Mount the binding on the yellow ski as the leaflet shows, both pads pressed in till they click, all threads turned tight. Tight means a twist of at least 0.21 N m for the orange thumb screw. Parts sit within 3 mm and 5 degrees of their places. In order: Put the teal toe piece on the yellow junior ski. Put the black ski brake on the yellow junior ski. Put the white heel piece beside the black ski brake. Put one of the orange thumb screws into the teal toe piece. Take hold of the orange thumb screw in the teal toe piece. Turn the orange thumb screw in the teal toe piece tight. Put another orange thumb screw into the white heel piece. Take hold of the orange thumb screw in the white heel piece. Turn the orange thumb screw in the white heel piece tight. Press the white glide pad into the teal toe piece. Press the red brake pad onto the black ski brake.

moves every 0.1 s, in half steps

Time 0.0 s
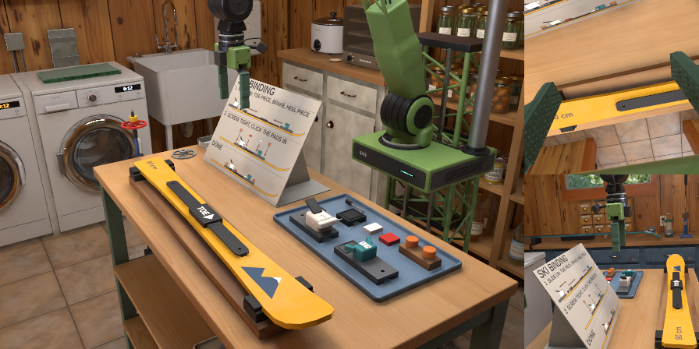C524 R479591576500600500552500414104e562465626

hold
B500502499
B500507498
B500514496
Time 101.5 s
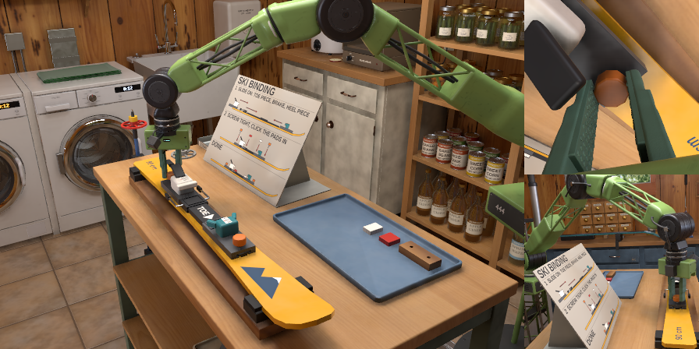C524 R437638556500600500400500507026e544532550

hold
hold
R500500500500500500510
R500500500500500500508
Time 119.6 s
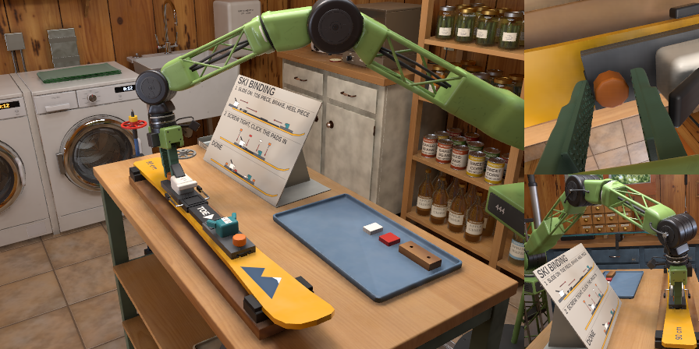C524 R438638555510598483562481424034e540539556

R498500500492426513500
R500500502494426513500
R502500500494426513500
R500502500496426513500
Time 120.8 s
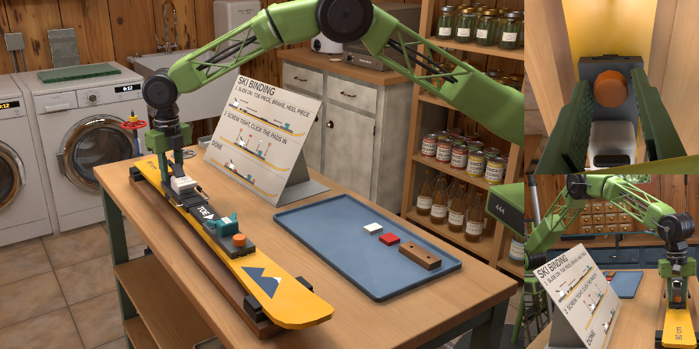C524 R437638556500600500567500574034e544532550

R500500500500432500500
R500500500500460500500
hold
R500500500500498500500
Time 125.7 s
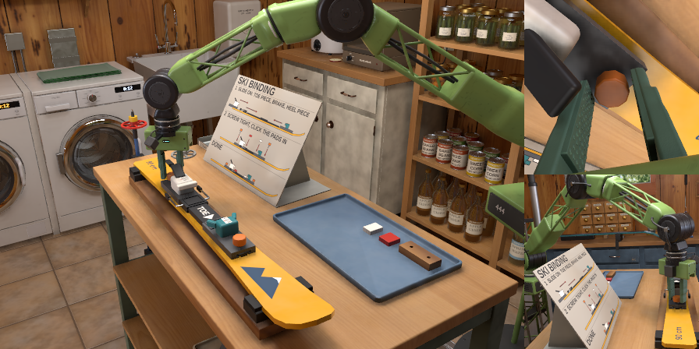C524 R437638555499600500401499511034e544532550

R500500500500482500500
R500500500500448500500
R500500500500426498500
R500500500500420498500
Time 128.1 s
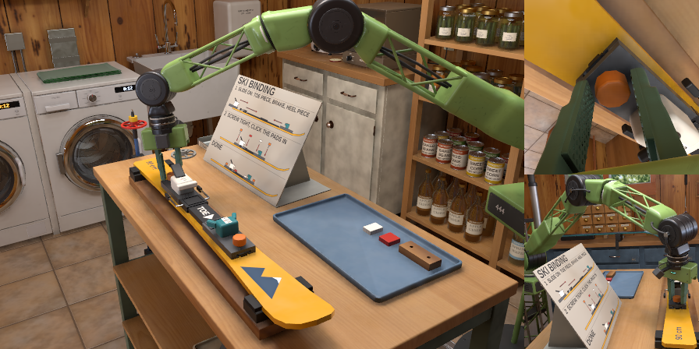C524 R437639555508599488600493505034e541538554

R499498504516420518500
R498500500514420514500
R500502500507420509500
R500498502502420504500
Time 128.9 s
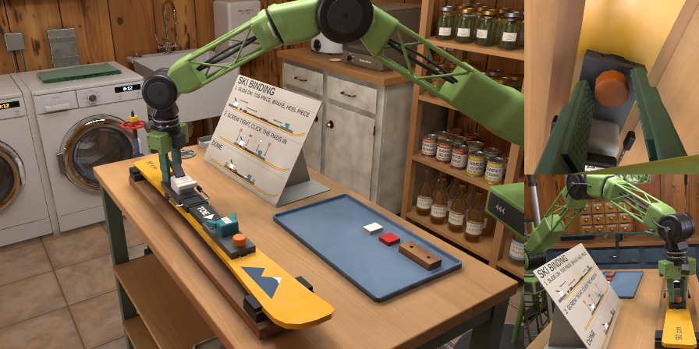C524 R437638556500600501548499587034e544532550

R500500500500500500500
R502500500500500500483
hold
hold
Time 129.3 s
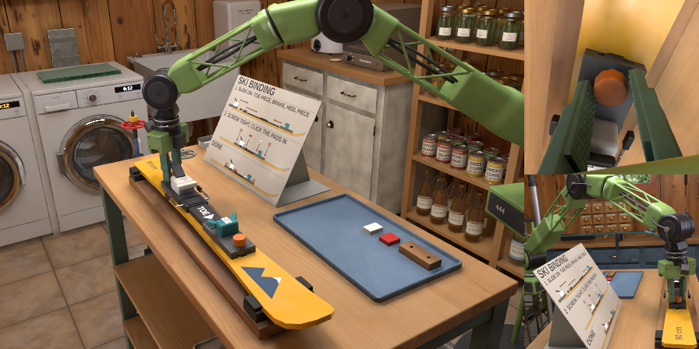C524 R437638555500600500548500588027e544532550

hold
R500500500500502500500
R500500500500524500500
R500500500500558500500
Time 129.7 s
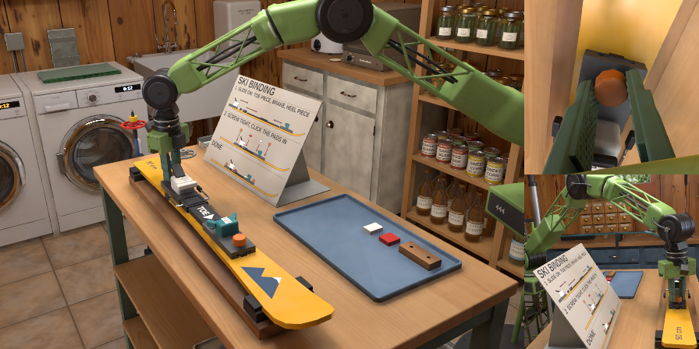C524 R437638555500600500554500584026e544532550

R500500500500576500500
R500500500500580500500
R500500500496580497500
R500500500493580493500
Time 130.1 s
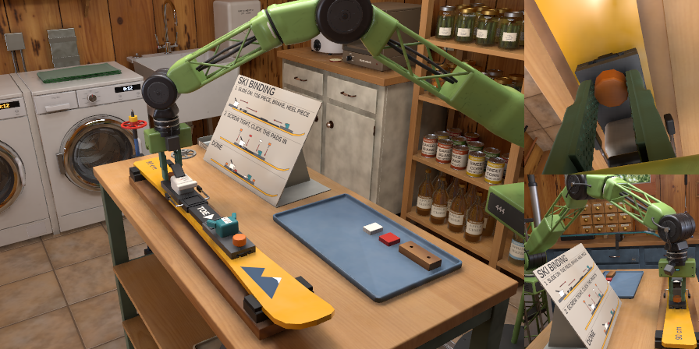C524 R437638555501600499592500539026e544533551

R502500500493580491500
R502500500494582489500
R502500500496582488500
R502500500501580490500
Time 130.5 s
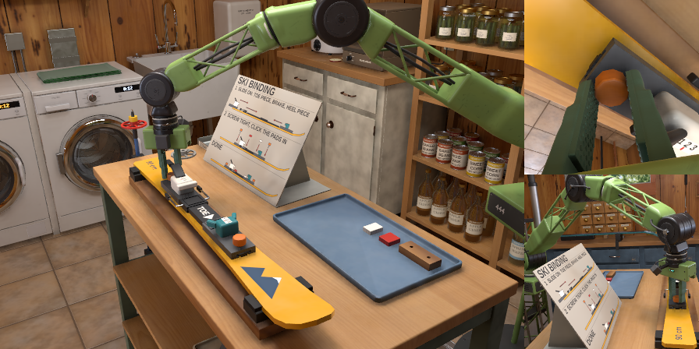C524 R437638555504600492599495486026e543535553

R502502500503580492500
R502502500503580490500
R502502500501580490500
R502502500501580490500
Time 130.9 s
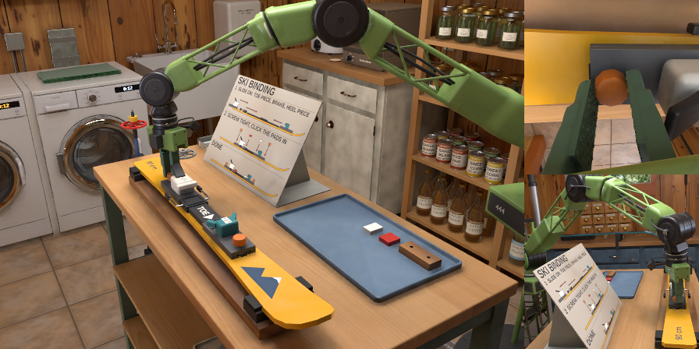C524 R437638555504600492572492431027e543535553

R502502500501580490500
R502502500503580492500
R502502500503580492500
R502502500503580492500
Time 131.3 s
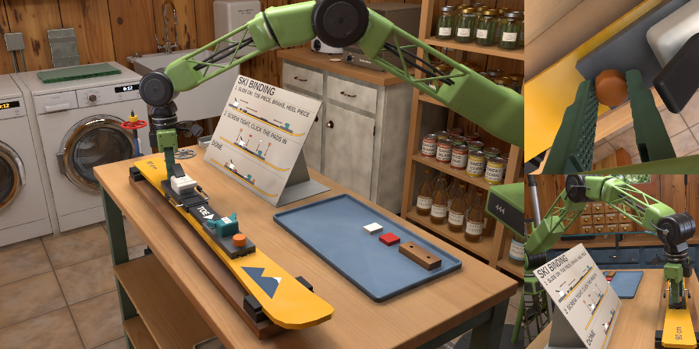C524 R437638555504600492512491401027e542535553

R502502500503580494500
R500502500503580494500
R500502500507578495500
R500502500512576498500
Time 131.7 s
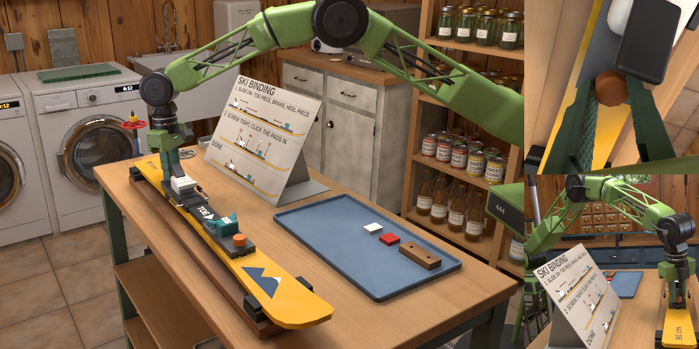C524 R437638555504600492459494409027e543535553

R500500500512574502500
R500500500510574503500
R500500500508574501500
R500500500504578499500
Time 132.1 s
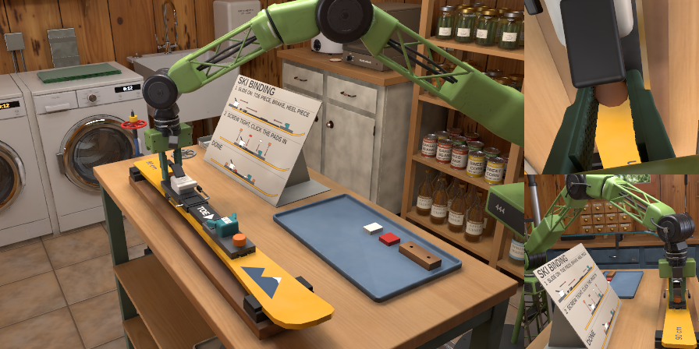C524 R437638556500600499417499445026e544532550

R500500500500582500500
R500500500500582500500
R500500500500570500500
R500500500500540500500
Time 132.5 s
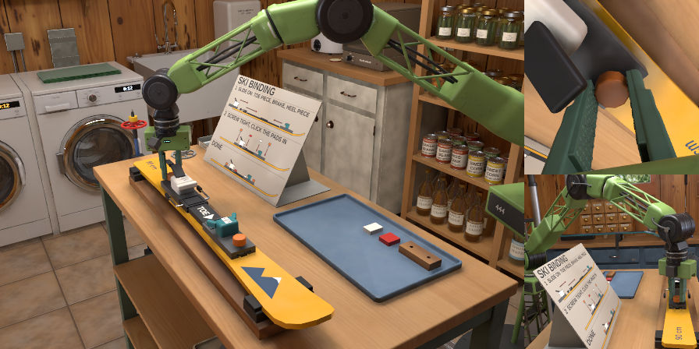C524 R437638555500600500400500499027e544532550

hold
hold
R500500502500502500525
hold
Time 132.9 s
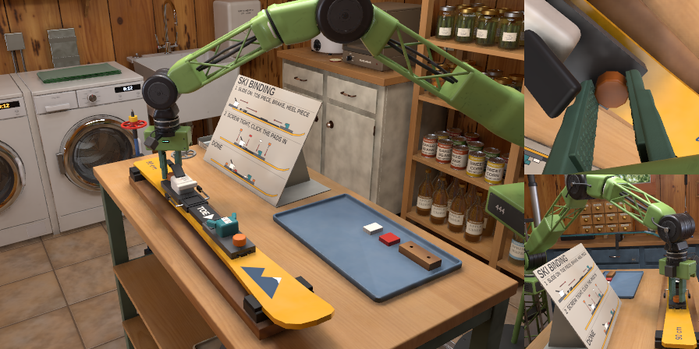C524 R437638555500600500401500510026e544532550

hold
hold
R500498498
R500484500
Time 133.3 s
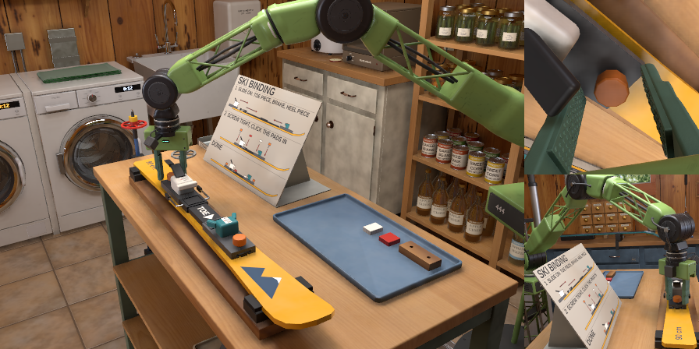C524 R437638556500600500401500511051e544532550

R500466500
R506446499
R512436498500498500500
R535434491500494500500
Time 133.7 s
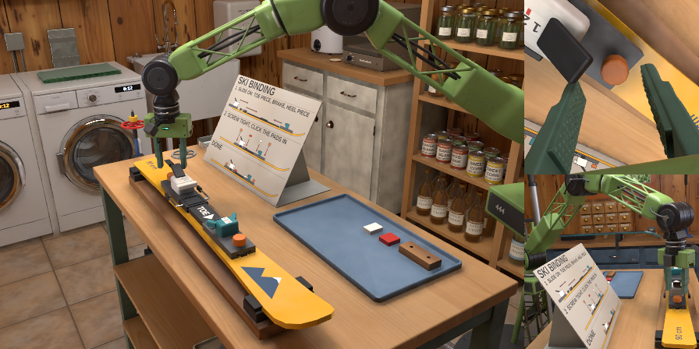C524 R438628555500600500401500510051e548527550

R562442482500492500500
R583460473500488500500
R593478468500486500500
R596494465500486500500
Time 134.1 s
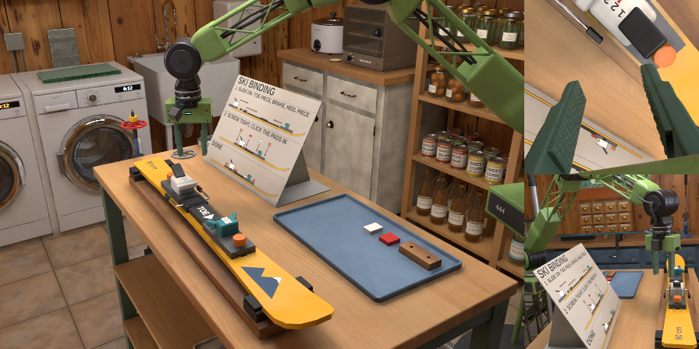C524 R452619551499600500400499503051e561509547

R600500465500486498500
R599506467500484498500
R597510467500484500500
R596514465500486500500
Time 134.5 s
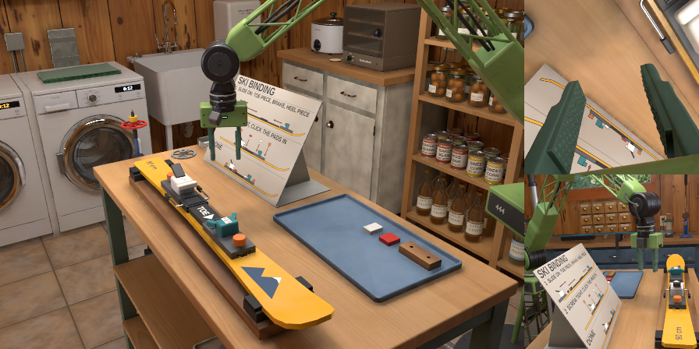C524 R476620543499600500400499490051e575496543

R598516465500486498500
R597520467500486498500
R597520467500486498500
R595524468500484498500
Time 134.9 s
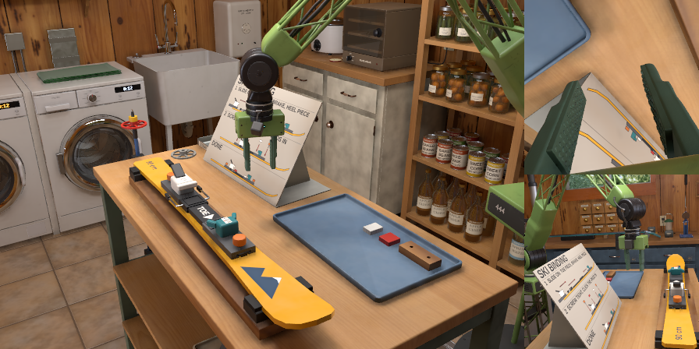C524 R495624536499600500402499481051e587486539

R595526470500486498500
R595526470500486498500
R597526467500486500500
R595528470500486500500
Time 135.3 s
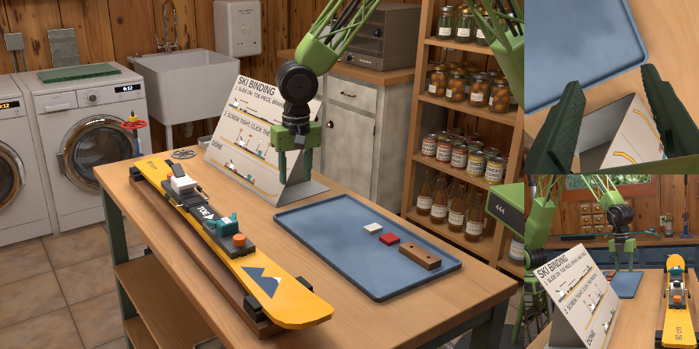C524 R519630528499600500405499469051e596480535

R595530471500486498500
R593534472500486498500
R593534472500486498500
R593536472500488498500
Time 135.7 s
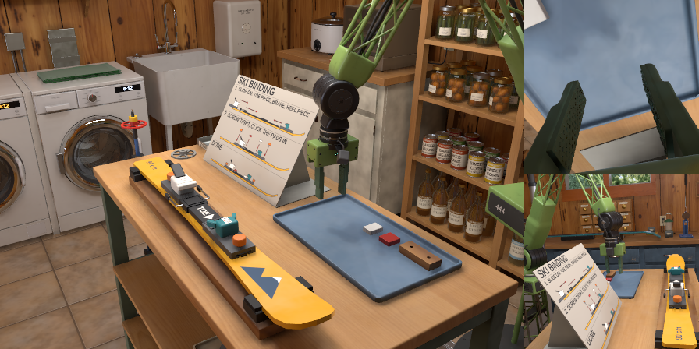C524 R540638522499600500409500459051e602477531

R591540472500488500500
R583542475500490500500
R572542477500492498500
R552536483500494498500
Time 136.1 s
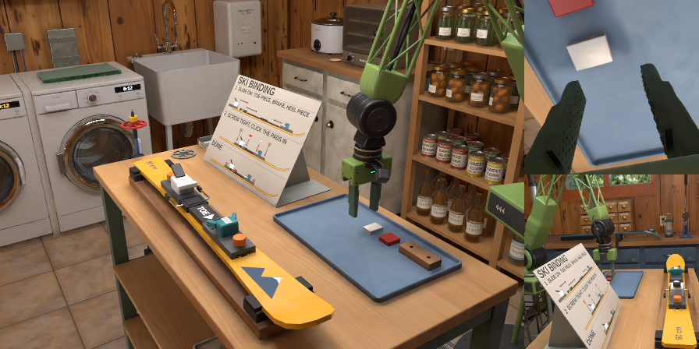C524 R558647517499600500412500452051e602477525

R531526490
R515514494
R506506497
hold
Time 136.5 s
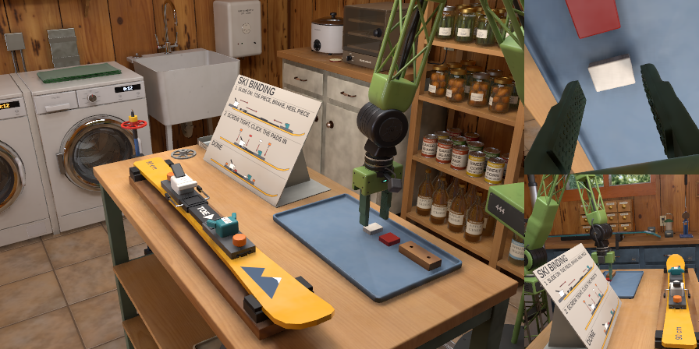C524 R563651515500600500413500451051e601478523

hold
R498512500
R498526500500498500500
R498530500
